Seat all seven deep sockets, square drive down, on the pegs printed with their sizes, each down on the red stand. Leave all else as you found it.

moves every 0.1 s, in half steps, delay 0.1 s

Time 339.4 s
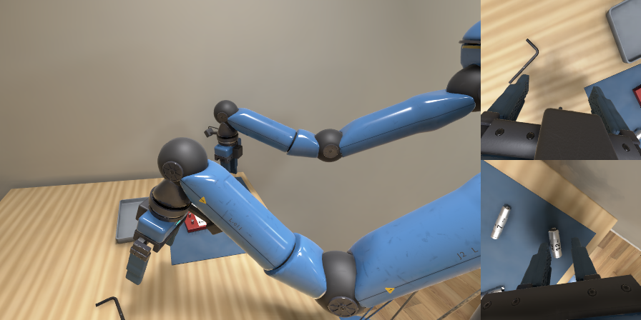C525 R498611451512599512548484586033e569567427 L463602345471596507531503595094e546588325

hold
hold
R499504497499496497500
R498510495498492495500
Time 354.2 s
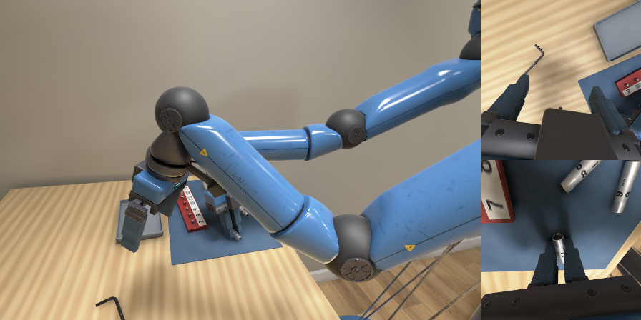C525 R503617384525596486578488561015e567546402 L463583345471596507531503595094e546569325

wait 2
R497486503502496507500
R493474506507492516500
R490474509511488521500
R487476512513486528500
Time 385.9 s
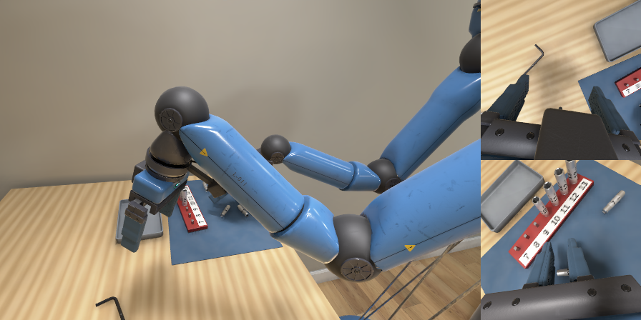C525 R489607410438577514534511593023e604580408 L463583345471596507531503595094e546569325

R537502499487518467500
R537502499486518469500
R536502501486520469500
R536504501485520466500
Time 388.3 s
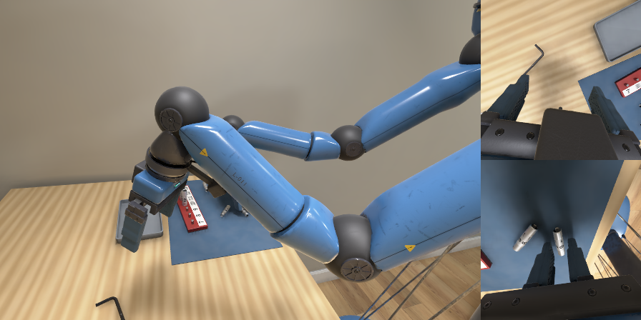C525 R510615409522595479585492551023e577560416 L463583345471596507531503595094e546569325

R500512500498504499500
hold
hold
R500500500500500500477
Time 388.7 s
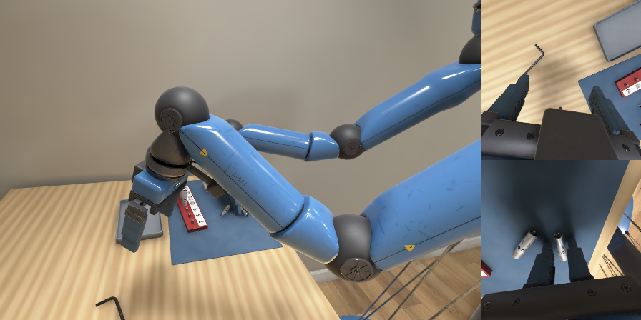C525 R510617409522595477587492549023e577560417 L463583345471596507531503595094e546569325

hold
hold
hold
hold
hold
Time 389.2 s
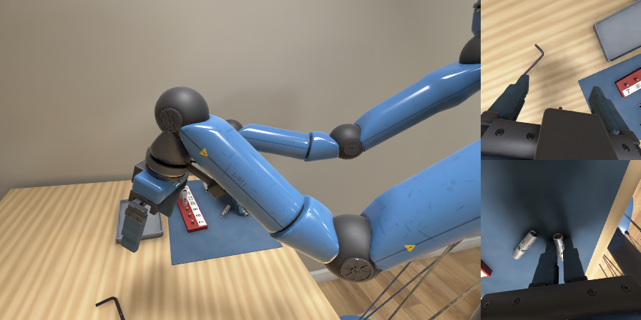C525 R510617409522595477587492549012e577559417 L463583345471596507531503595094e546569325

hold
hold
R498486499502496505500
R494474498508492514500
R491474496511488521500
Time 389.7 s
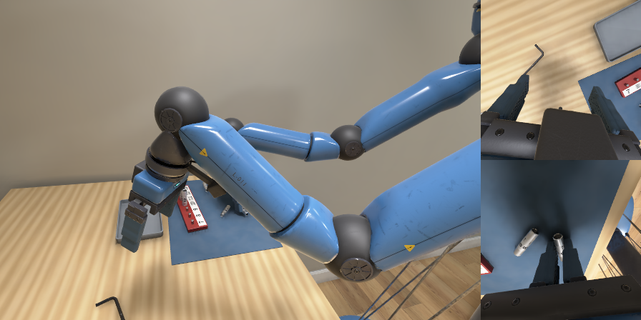C525 R509615409519596479586494551012e577560416 L463584345471596507531503595094e546569325

R489478496514486525500
R486480497517484528500
R482482497517482528500
R479484494517482528500
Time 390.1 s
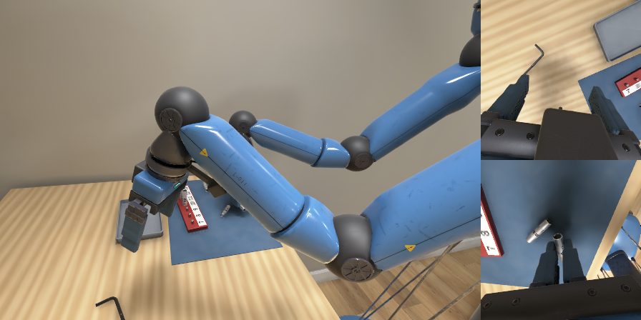C525 R506611409502600491580504560012e583566413 L463583345471596507531503595094e546569325

R476484495516484530500
R474486494516484530500
R472486495517484528500
R472488494515484527500
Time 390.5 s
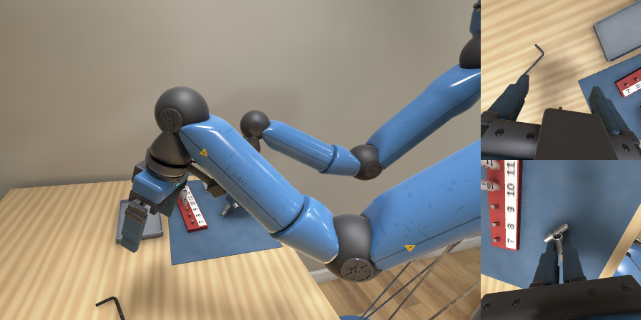C525 R501607408480598503570512571012e589571409 L463583345471596507531503595094e546569325

R472488494514484529500
R468488494516482530500
R468490494516482530500
R468492494516484530500
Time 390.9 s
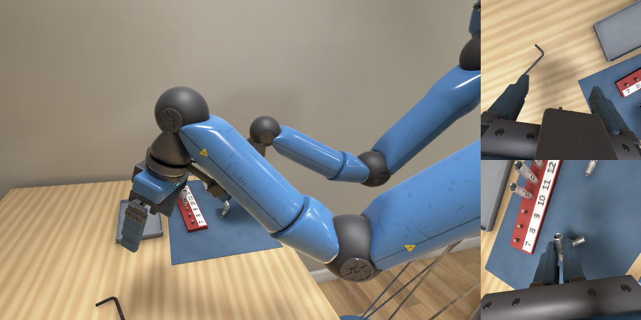C525 R494605406459591510556516581012e594574407 L463583345471596507531503595094e546569325

R469494492516484530500
R466492493516484530500
R468494494517482528500
R468496494517482528500
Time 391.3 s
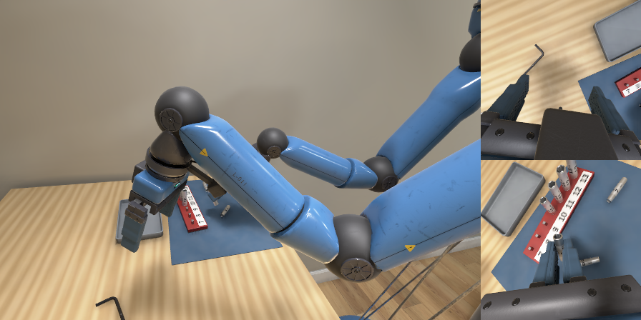C525 R487603405438577515542517589012e599577406 L463583345471596507531503595094e546569325

R470498495516484530500
R469498497516484530500
R469500497514482529500
R471500497514482529500
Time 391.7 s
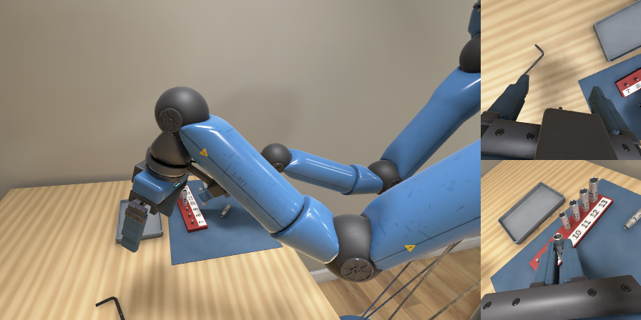C525 R480603404422560514527512596012e604580406 L463583345471596507531503595094e546569325

R473500498516484530500
R477504499516484530500
R477506499515484527500
R476508501513486522500
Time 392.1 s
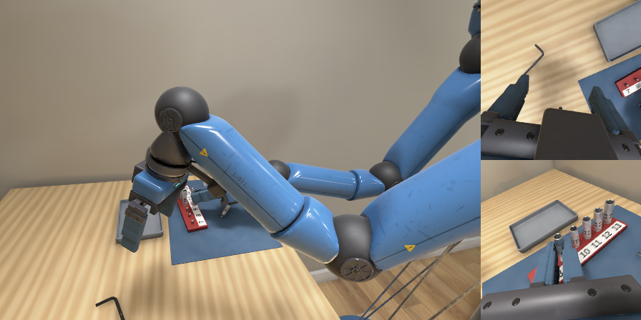C525 R474604403409540509512505599012e606581407 L463583345471596507531503595094e546569325

R478510502509490516500
R487506501
R496502500501498503500
hold
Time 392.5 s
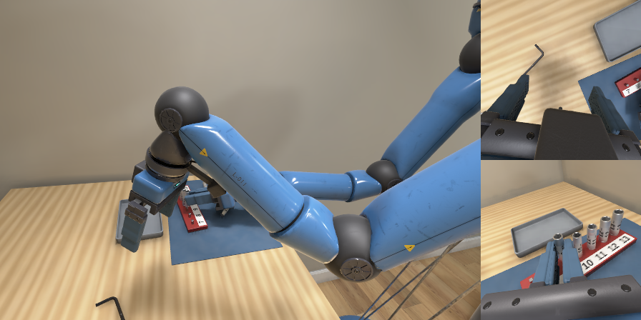C525 R470605404405531506506500600012e605581408 L463584345471596507531503595094e546569325

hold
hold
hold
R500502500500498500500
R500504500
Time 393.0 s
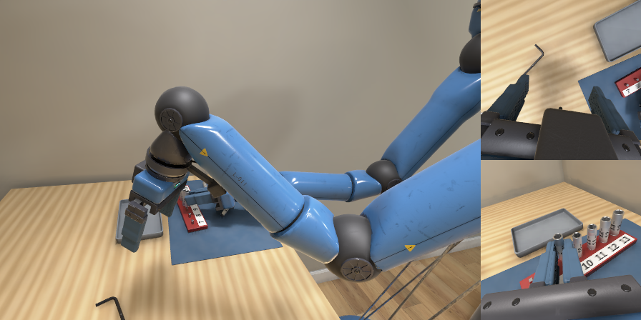C525 R470606404405531505506500600012e605581408 L463583345471596507531503595094e546569325

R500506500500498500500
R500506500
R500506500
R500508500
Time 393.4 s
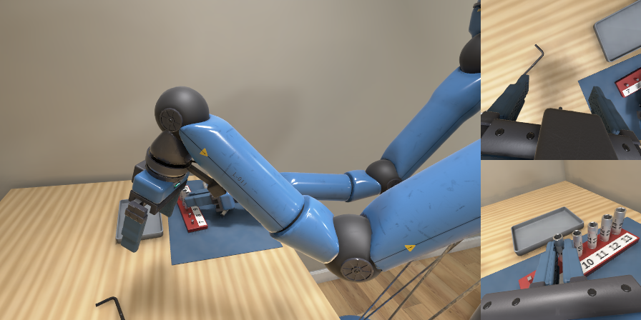C525 R469607404405530504504500600012e605581408 L463583345471596507531503595094e546569325

R502508501
hold
hold
hold
R502504501
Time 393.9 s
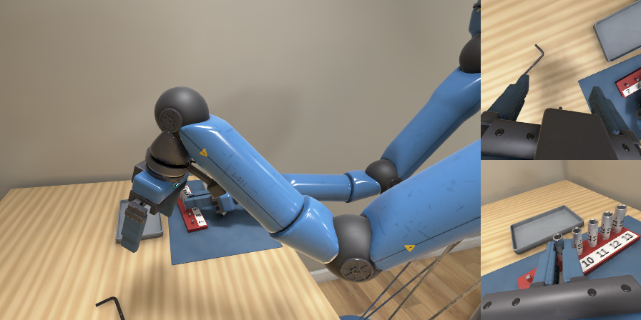C525 R469608404405530504504500600012e605580408 L463583345471596507531503595094e546569325

R502506501
R502506501
R502506501500500500510
R502504501500500500507
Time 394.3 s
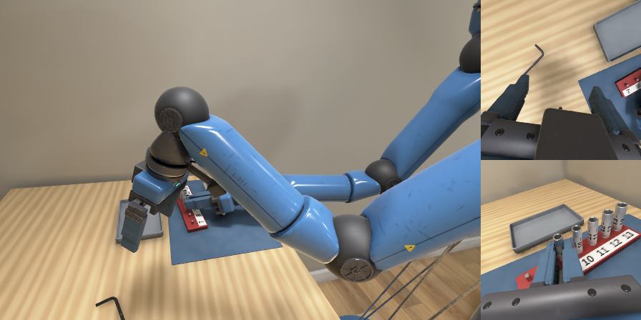C525 R469609404405530504504500600012e604580408 L463583345471596507531503595094e546569325

hold
hold
hold
hold
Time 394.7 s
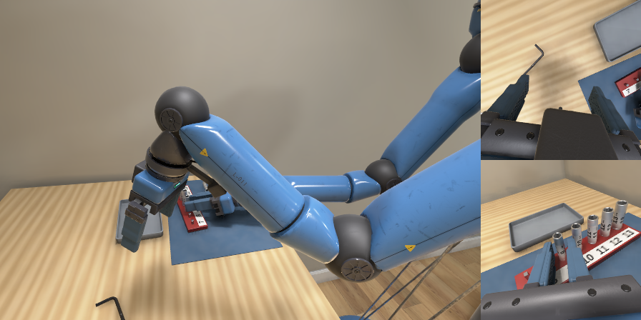C525 R470610404405530504504500600019e604580408 L463583345471596507531503595094e546569325

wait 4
R499498497
hold
R500498500
hold
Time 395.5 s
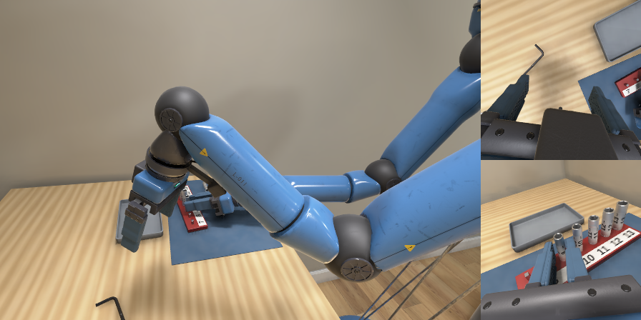C525 R469610403405530504504500600019e604580408 L463583345471596507531503595094e546569325

hold
R522488500496506499500
R539478500491510495500
R539480500485518490500
R532484500479524488507
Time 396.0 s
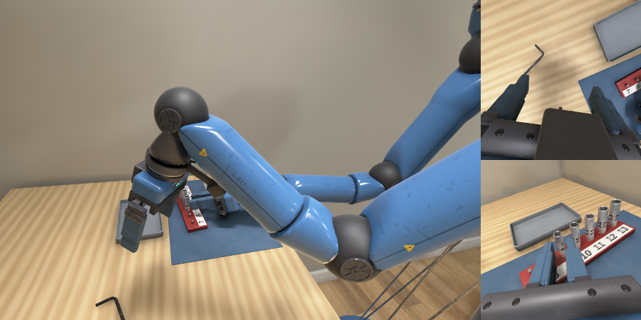C525 R474608404406533507508503600019e609582408 L463584345471596507531503595094e546569325

R528488500478526485500
R525492501478528485500
R522494504478528485500
R523496502478528485500
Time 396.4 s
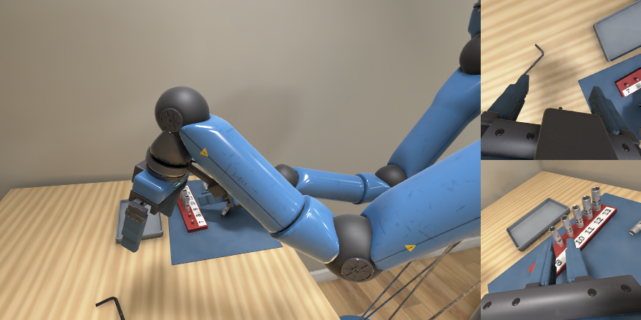C525 R480605404412544518528517594022e611583406 L463583345471596507531503595094e546569325

R523496502478528485500
R521498502478526485500
R518498503476526484500
R518500505476528484500
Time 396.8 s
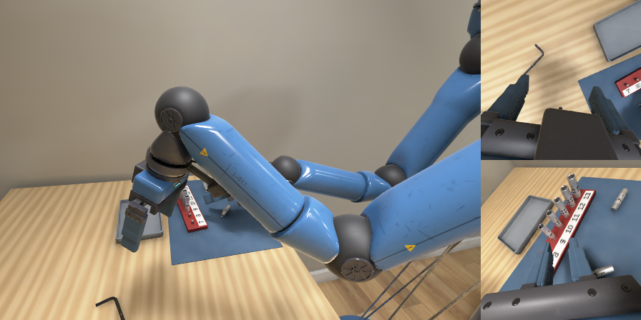C525 R485604404422557526549528583026e608582404 L463583345471596507531503595094e546569325

R518502505478528485500
R518502505478526485500
R518504505478526485500
R516504504478528485500
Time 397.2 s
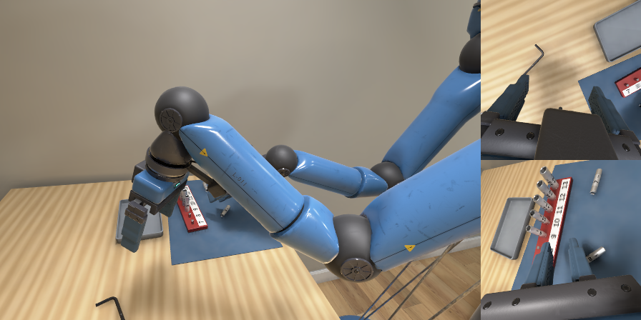C525 R489605405436570530568535565026e604580403 L463583345471596507531503595094e546569325

R514506503477528482500
R511504504476526484500
R512506502478526485500
R514508503478528485500
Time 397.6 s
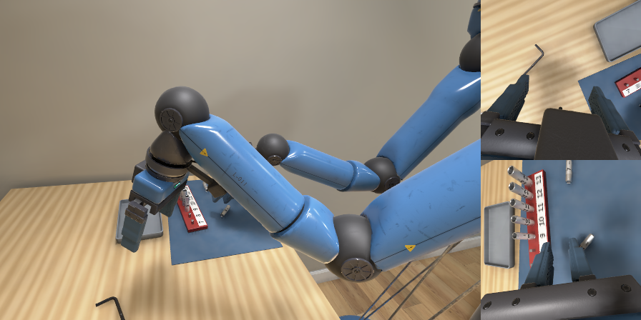C525 R492606406450582528583536543026e598576403 L463583345471596507531503595094e546569325

R511506504478528485500
R509506504476526484500
R507506503476526484500
R509508505478526485500
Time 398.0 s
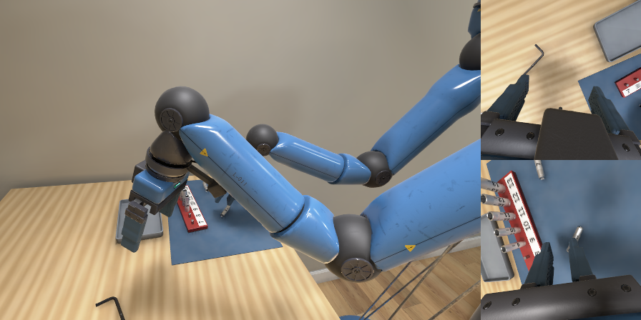C525 R494608407466591521593531518026e592573404 L463583345471596507531503595094e546569325

R507508503478526485500
R507506503478528485500
R506506502478528485500
R504506501476526484500
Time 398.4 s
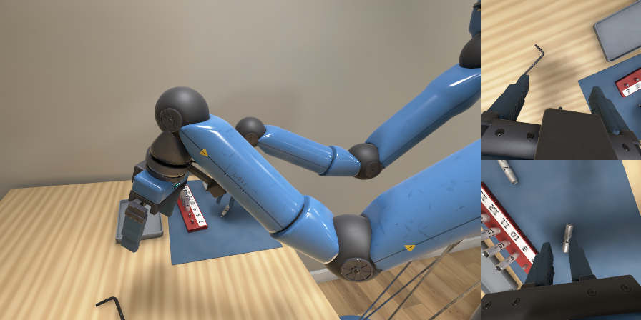C525 R496609407480597511598521494026e586569407 L463583345471596507531503595094e546569325

R504506501476526484500
R503504503478526485500
R504504501481522488500
R502504501487516490500
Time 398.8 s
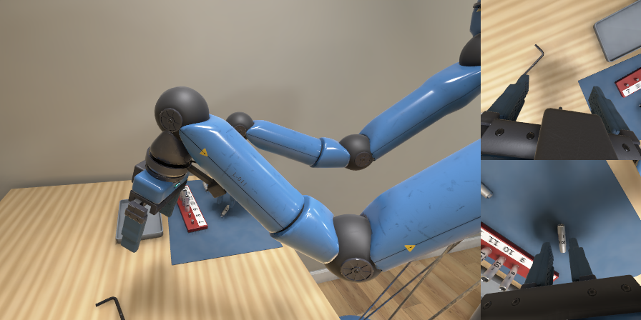C525 R497611408492600496596506472026e580564411 L463583345471596507531503595094e546569325

R500502500491510495500
hold
hold
hold
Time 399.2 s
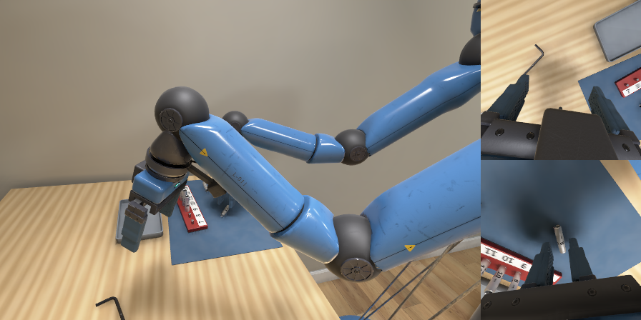C525 R497612408496599490593500463026e579562413 L463583345471596507531503595094e546569325

R500510500494498504500
R500522500487498506500
R502528501487500506500
R500526500492500505500
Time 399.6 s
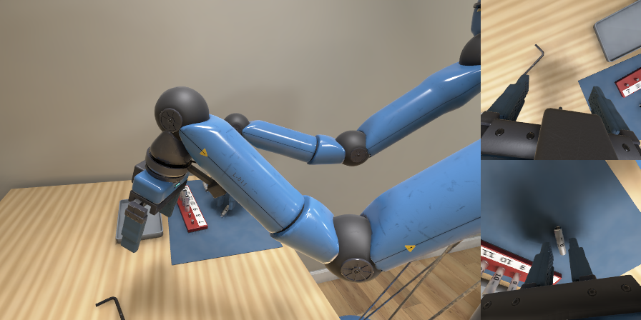C525 R497614408494599485593500464026e580563414 L463583345471596507531502595094e546569325

R500518500495500502500
hold
hold
R500498500500500500474
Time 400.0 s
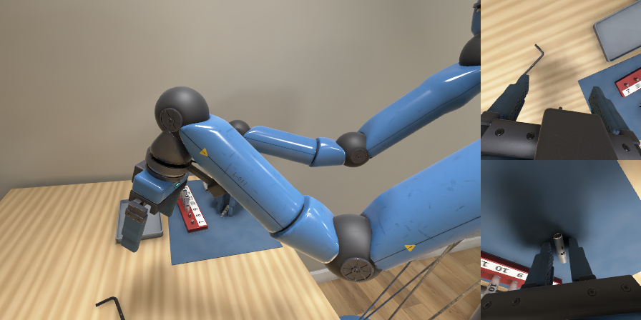C525 R497618408492598480593500464026e581564415 L463583345471596507531503595094e546569325

hold
hold
hold
hold
hold
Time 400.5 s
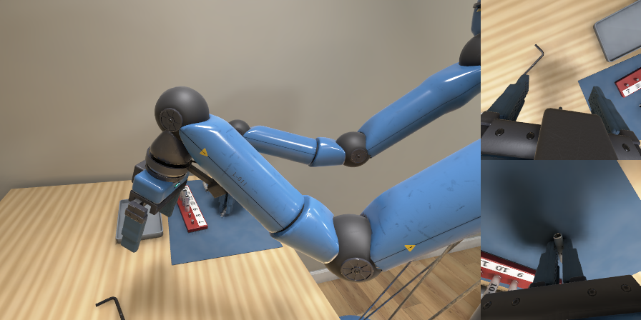C525 R497618408492598480593500464012e581564415 L463583345471596507531503595094e546569325

hold
hold
R501488498507494505500
R499476497512488509500
R497476497517482511500
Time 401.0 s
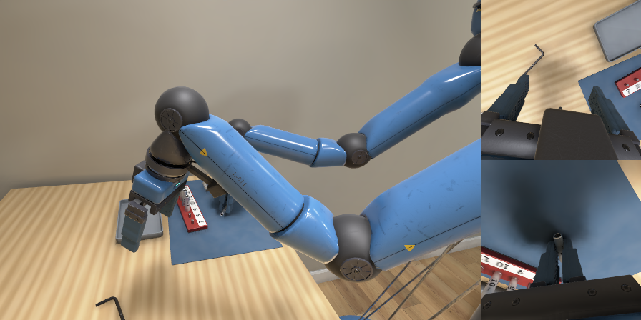C525 R497616408490598483594504467011e582565414 L463584345471596507531503595094e546569325

R495480496522478515500
R494484493524476516500
R493484495524476516500
R491484495523476518500
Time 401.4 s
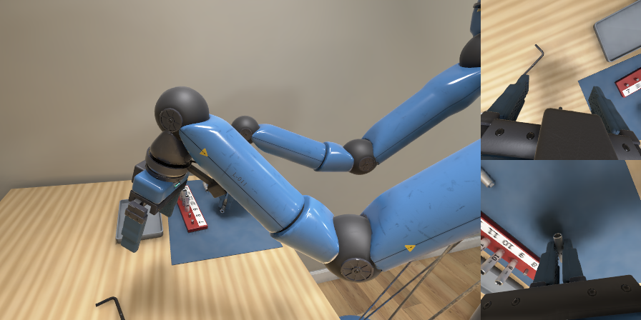C525 R495612407482598497597518485011e585568411 L463583345471596507531503595094e546569325

R491486495523476518500
R490486494523476518500
R488488491523476518500
R488488491525476518500
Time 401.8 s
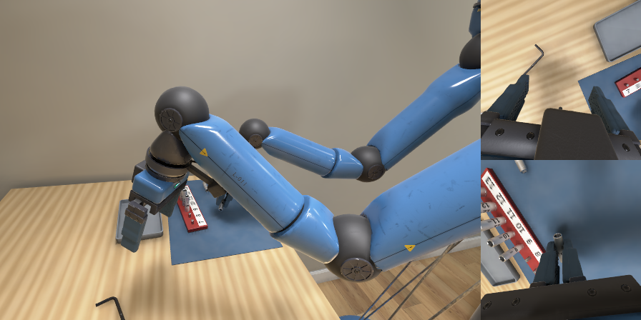C525 R493609406468594510595531507011e589571407 L463583345471596507531503595094e546569325

R488488491526476516500
R488488493524476516500
R487490490523476518500
R487490490523476518500
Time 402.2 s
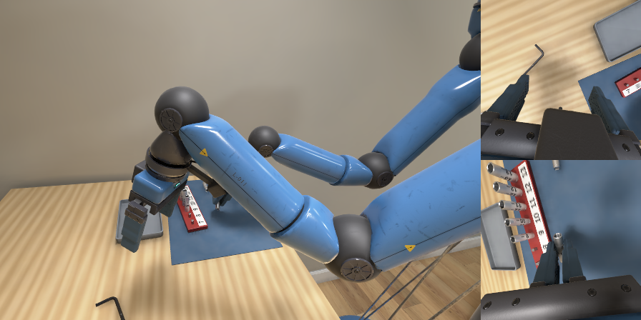C525 R490607404454587519587539531011e594574404 L463583345471596507531503595094e546569325

R487490490523476518500
R486492492523476518500
R486492492523476518500
R485492490523476518500
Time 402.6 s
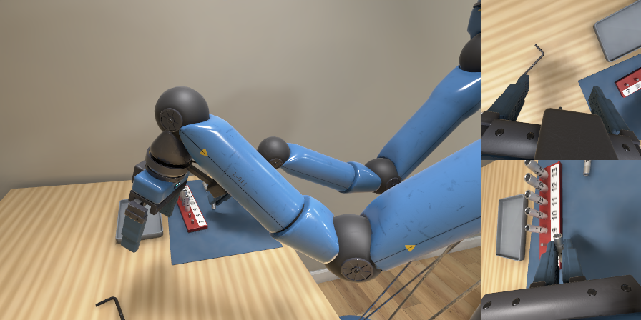C525 R487605402439576524573542553011e599577403 L463583345471596507531503595094e546569325

R485494490523476518500
R484496492523476518500
R486496492523476518500
R486496492525476518500
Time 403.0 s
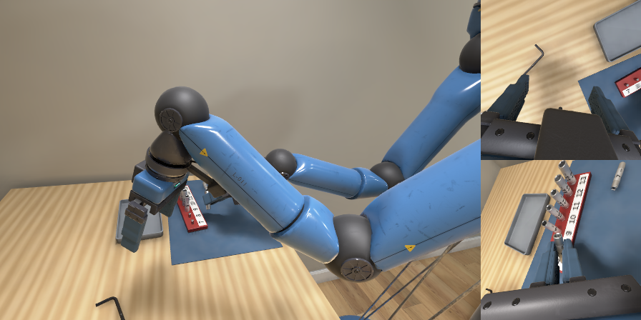C525 R484604400426562524556539573011e604580403 L463583345471596507531503595094e546569325

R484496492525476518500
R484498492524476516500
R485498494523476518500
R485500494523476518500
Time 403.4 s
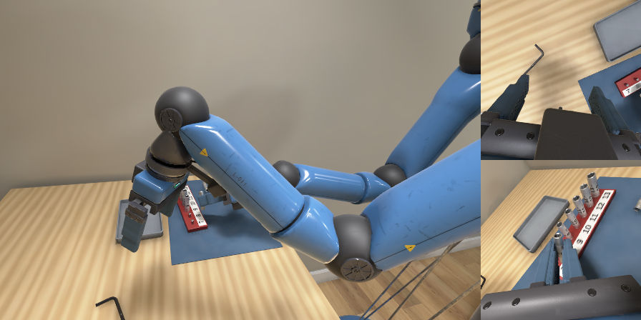C525 R480603398414548520537530588011e608582403 L463583345471596507531503595094e546569325

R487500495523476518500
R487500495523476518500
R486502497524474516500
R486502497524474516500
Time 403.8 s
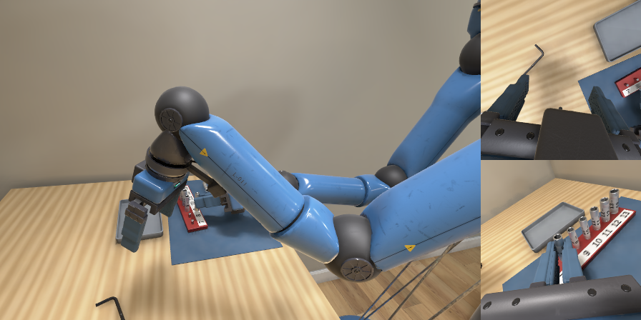C525 R477603397406533510517516597011e610583405 L463583345471596507531503595094e546569325

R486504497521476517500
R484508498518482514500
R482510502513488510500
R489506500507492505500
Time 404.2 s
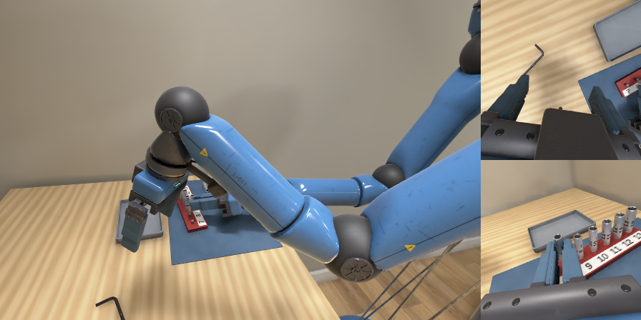C525 R473605397402522500500502600011e610583407 L463583345471596507531503595094e546569325

hold
hold
R502500501
hold
R499500502500502494500
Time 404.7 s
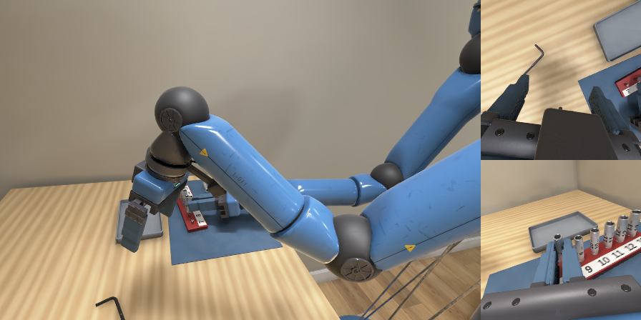C525 R472605397402521498497500600011e609582407 L463583345471596507531503595094e546569325

R500498500501502486500
R501498498500500483500
R503500499500500483500
R502500501500500489500
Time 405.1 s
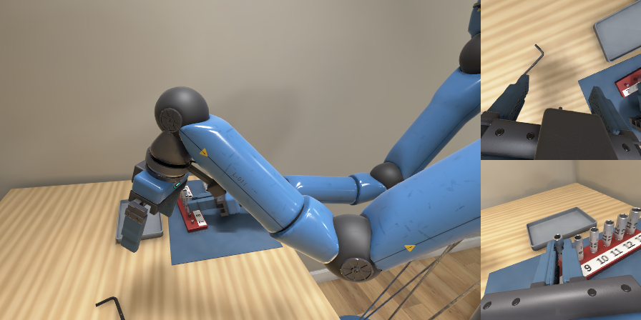C525 R472605397404529498498500600011e608582407 L463583345471596507531503595094e546569325

hold
hold
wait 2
R500500500
R500504500
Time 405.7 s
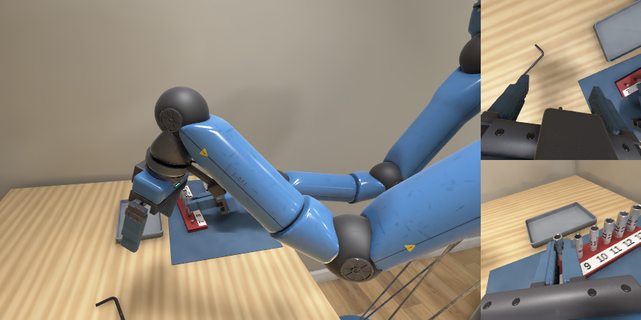C525 R472606397406534498498500600011e607582407 L463583345471596507531503595094e546569325

R500506500500498500500
R500504500
R500504500
R500506500
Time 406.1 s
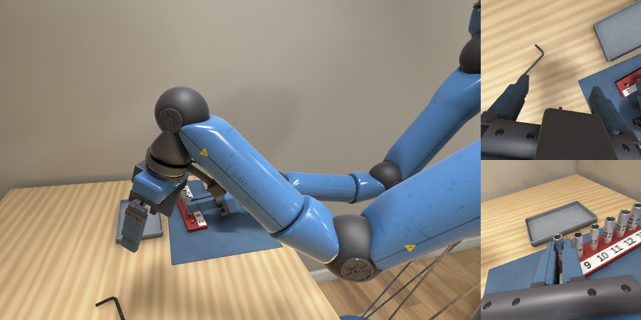C525 R472607397406534497497500600011e607582407 L463583345471596507531503595094e546569325

R500508500
R502508501
R502506501
hold
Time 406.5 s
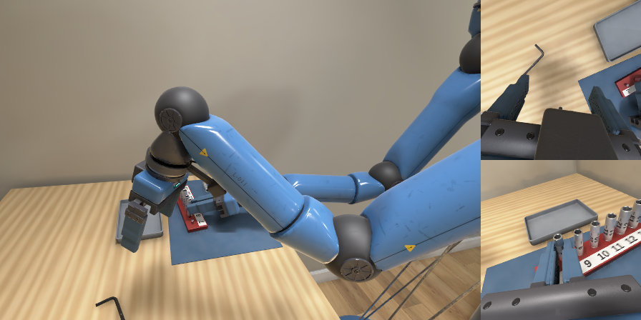C525 R472608397406534497497500600011e607581407 L463583345471596507531503595094e546569325

hold
hold
hold
R500502500
R500506500
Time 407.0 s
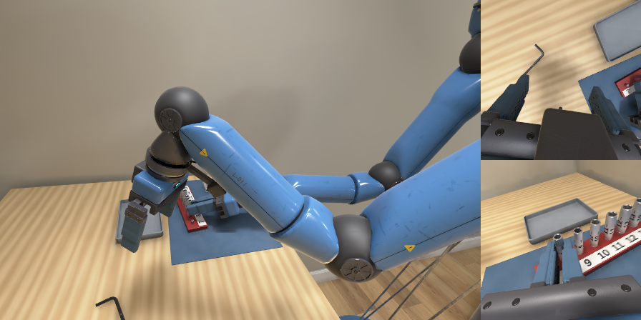C525 R472609397406534497497500600011e607581407 L463583345471596507531503595094e546569325

R501506498
R501504498500500500510
R500502500500500500508
hold
hold
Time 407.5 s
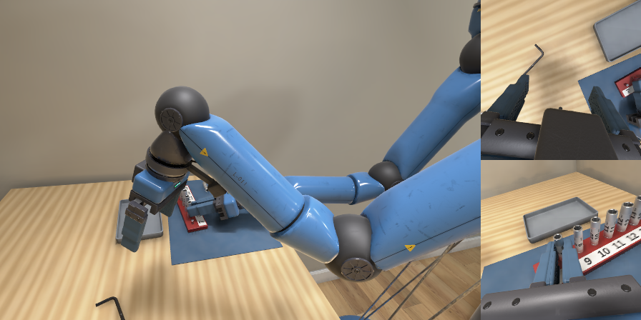C525 R472610397406533498497500600011e606581407 L463583345471596507531503595094e546569325

hold
hold
hold
R500500500
hold
